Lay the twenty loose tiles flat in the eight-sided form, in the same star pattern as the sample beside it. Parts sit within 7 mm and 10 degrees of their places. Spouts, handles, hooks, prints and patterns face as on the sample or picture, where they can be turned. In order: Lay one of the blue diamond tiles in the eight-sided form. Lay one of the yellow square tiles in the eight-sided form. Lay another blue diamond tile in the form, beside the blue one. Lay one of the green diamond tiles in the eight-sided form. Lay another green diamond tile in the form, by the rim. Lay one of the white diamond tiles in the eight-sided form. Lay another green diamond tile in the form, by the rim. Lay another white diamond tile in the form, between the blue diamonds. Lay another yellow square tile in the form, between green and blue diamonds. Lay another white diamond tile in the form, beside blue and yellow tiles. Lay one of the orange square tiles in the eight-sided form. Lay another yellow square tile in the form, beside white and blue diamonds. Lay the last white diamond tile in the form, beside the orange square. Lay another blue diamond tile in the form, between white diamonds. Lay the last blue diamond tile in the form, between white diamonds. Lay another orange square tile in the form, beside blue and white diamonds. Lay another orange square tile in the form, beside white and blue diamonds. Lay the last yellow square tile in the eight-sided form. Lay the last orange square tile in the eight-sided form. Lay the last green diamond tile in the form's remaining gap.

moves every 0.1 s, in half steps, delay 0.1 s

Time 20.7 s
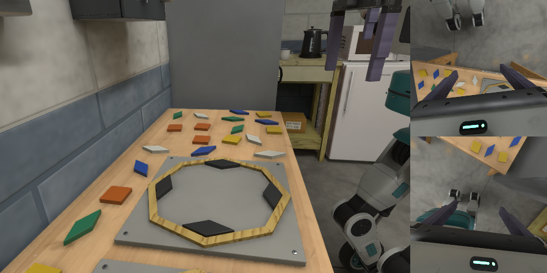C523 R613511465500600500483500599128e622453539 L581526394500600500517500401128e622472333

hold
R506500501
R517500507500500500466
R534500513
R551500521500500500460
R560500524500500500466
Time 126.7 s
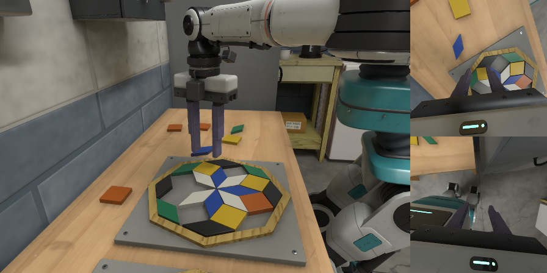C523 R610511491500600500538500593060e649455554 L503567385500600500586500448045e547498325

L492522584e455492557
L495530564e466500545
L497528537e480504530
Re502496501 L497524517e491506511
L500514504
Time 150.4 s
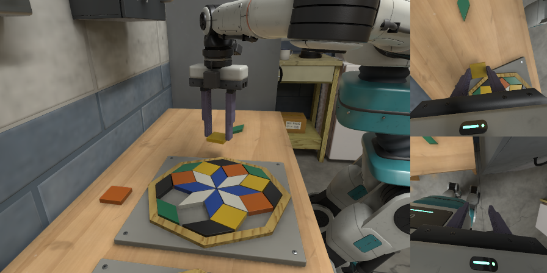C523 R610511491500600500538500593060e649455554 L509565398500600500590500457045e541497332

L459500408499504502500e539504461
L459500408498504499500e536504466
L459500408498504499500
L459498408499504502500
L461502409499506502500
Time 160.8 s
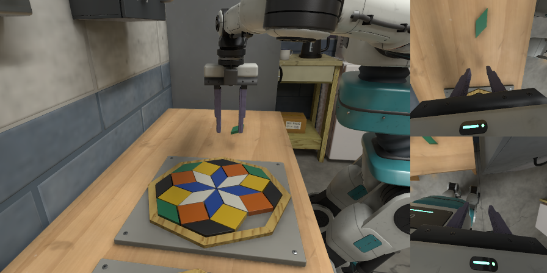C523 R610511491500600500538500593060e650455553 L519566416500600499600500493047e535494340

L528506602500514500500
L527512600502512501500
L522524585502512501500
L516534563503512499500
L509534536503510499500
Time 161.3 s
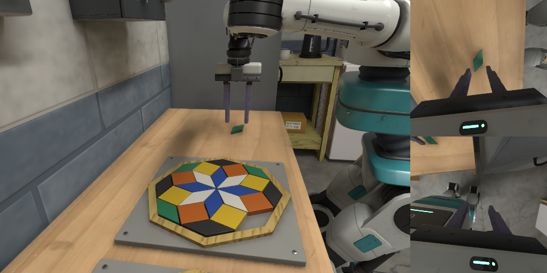C523 R610511491500600500538500593060e650455553 L526569441500600499598500481047e525493365

L504526516502506501500
L501514505
hold
hold
hold
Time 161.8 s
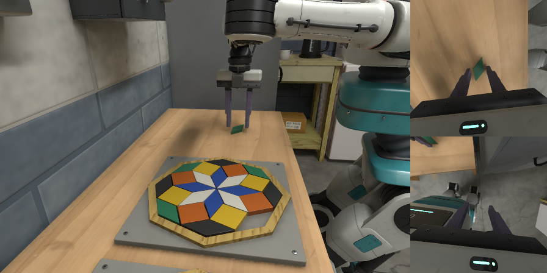C523 R610511491500600500538500593060e650455553 L527574445500600500597500477047e523496371

hold
L500506500
L500512500500500500493
L499512497
L498506499
L500502500
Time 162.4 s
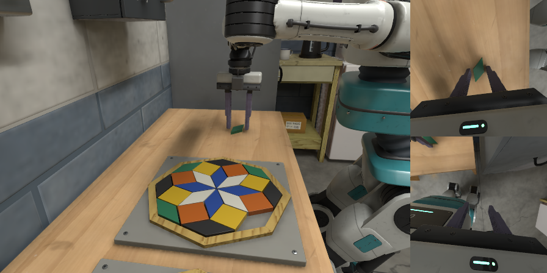C523 R610511491500600500538500593060e650455554 L527576445500600500597500477047e523497370

hold
L500500500500500500490
hold
hold
hold
L501486498
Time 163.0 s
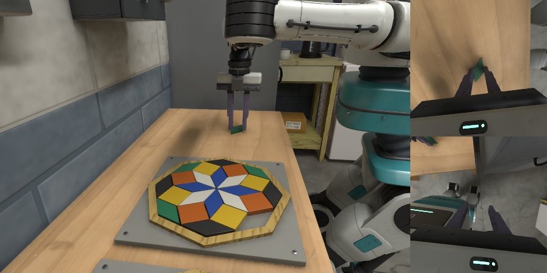C523 R610511491500600500538500593060e650455554 L526576445500600500597500477032e523497371

L501472494e503480495
L499458474500504500500
L499452451500506500500
L496460424500506500500
L499474404501508498500
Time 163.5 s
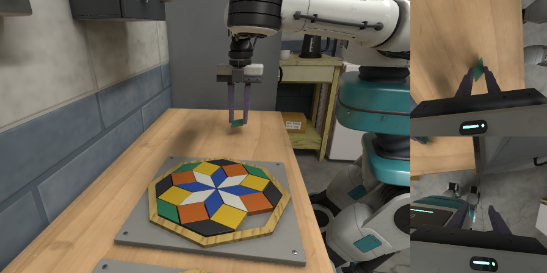C523 R610511491500600500538500593060e650455554 L526568439499600500597501475032e525493364

L497488394499508497500
L497496391498508499500
L497500391497508501500
L496502393498508499500e565514406
L497502394498506499500e571512414
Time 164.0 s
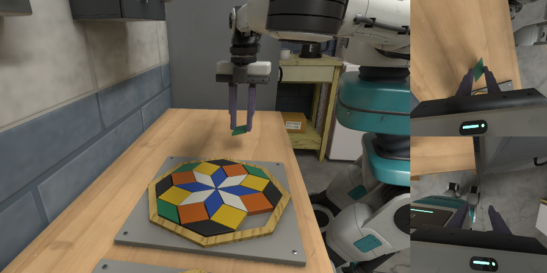C523 R610511491500600500538500593060e650455554 L526565411500600501595501468032e537495336

L498500392498506499500
L498500392498508499500
L497500391498508499500
L497500391497508501500
L497500391497508501500
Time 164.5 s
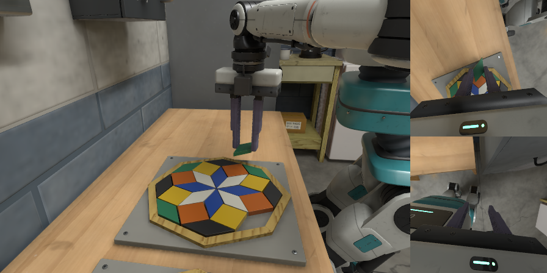C523 R610511491500600500538500593060e650455554 L525565382500600501592500461032e560501315

L497500391498508499500
L496500393500508500500
L496500393499508502500e574528481
L497504394497508501500
L497512407498508499500
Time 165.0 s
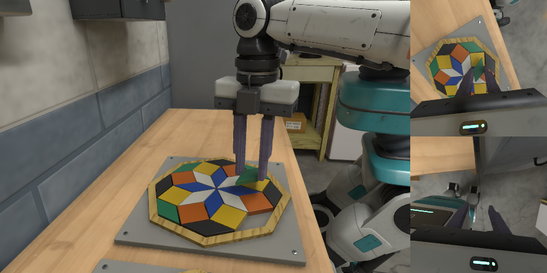C523 R610511491500600500538500593060e650455554 L524565352500600501589501454032e583508305

L498518425498506499500
L498520452497506501500
L500518477
L499512490
hold
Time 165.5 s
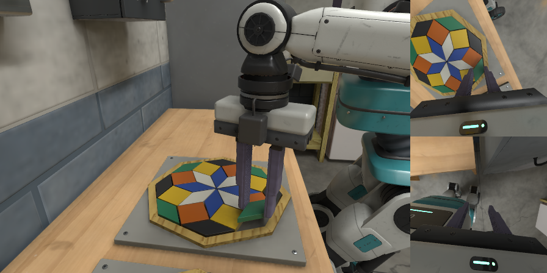C523 R610511491500600500538500593060e650455554 L524569335500600500586500449032e592510304

hold
hold
L499502502
L500508500
L500512500
L500512500
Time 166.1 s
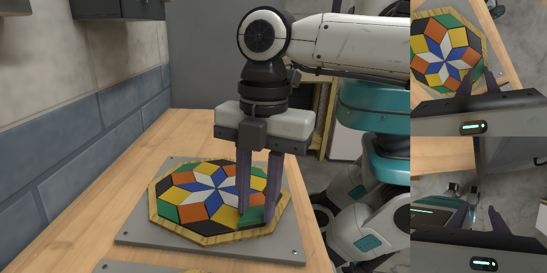C523 R610511491500600500538500593060e650455554 L524571335500600500586500450032e592510304

L500508500
L500504500500500500505
hold
hold
L500500500
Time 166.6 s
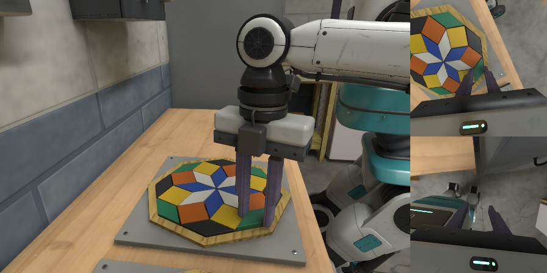C523 R610511491500600500538500593060e650455554 L524572335500600500586500450032e592510304

hold
hold
hold
hold
L501490503
L501478510500500500518
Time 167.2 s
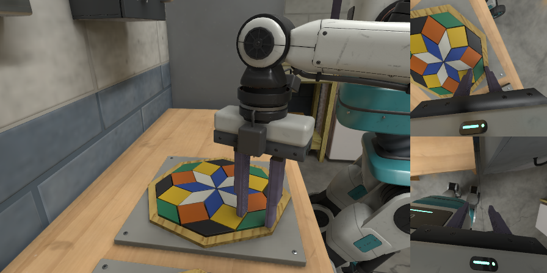C523 R610511491500600500538500593060e650455554 L524572335500600500586500450037e592510304

L500474535
L502474559500502500536e470496503
L504468576e456496507
L504460584501500498535
L501452584
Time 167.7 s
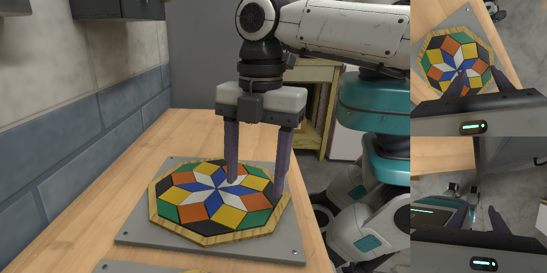C523 R610511491500600500538500593060e650455553 L524564348500600500586500449083e586509305

L502448583
L503442578
L502440575
L503444567
L503454553
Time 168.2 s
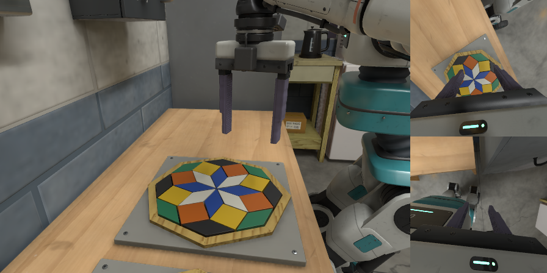C523 R610511491500600500538500593060e650455553 L525549370500600500586500449090e568503310

L502466536
L501478522
L500490512
hold
hold
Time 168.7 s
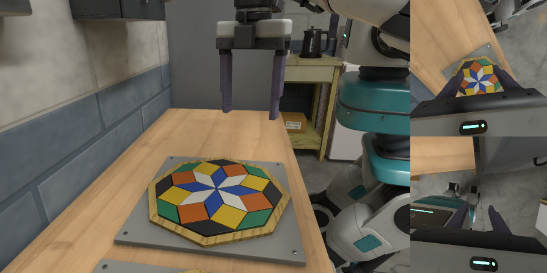C523 R610511491500600500538500593060e650455553 L526542377500600500586500449090e560499315

hold
hold
hold
hold
hold
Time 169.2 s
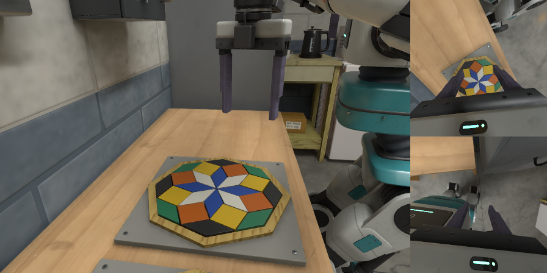C523 R610511491500600500538500593060e650455553 L525542377500600500586500449090e560499315

hold
hold
hold
hold
hold
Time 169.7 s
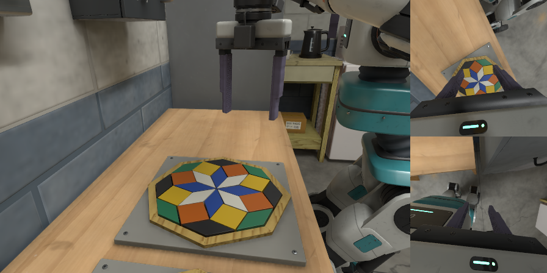C523 R610511491500600500538500593060e650455553 L525542377500600500586500449090e560499315

done
